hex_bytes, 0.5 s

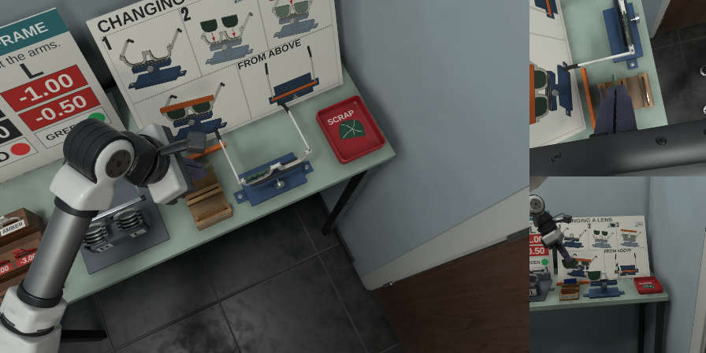R -107 735 252, 41 89 19, 42 0 -91, 1. Camera 880, 1 95 31, 100 -1 0

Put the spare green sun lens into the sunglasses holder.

CED8E69CA81379F7EBFFF
